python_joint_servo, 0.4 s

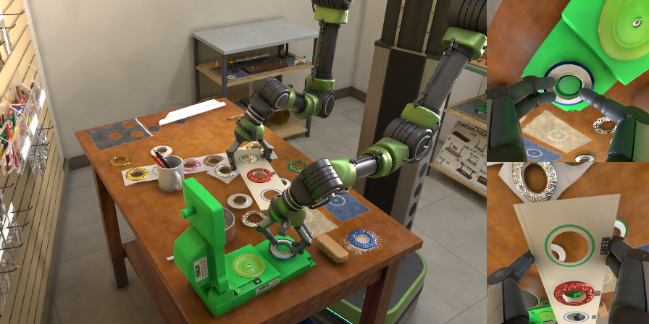R joints -8 0 121 -22 -87 -146, 498 -200 86, 2 3 -100, -86 50 0, 79, tips 0 -49 145, 12 47 145, -12 47 145. L joints -8 31 69 34 -78 121, 678 79 39, 1 0 -100, 40 -92 1, 31, tips 0 24 128, 12 -25 131, -12 -23 131. Torso joints 599. Base. Camera 1387 571 827, -63 -57 -53, -67 74 1
right.servo_j([-0.142, 0.004, 2.106, -0.390, -1.510, -2.556])
right.gripper.move(0.079)
right.move_thumb(0.000, -0.049, 0.145)
right.move_index(0.012, 0.047, 0.145)
right.move_middle(-0.012, 0.047, 0.145)
left.servo_j([-0.135, 0.546, 1.202, 0.597, -1.368, 2.104])
left.gripper.move(0.031)
left.move_thumb(0.000, 0.024, 0.128)
left.move_index(0.012, -0.025, 0.131)
left.move_middle(-0.012, -0.023, 0.131)
torso.move(0.599)
base.move(0.000, 0.000, 0.000)

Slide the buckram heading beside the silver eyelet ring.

right.gripper.move(0.064)
right.move_thumb(0.000, -0.019, 0.141)
right.move_index(0.012, 0.023, 0.144)
right.move_middle(-0.012, 0.024, 0.144)
left.servo_j([-0.136, 0.545, 1.192, 0.598, -1.358, 2.098])
left.gripper.move(0.035)
left.move_thumb(0.000, 0.027, 0.129)
left.move_index(0.012, -0.028, 0.131)
left.move_middle(-0.012, -0.026, 0.131)
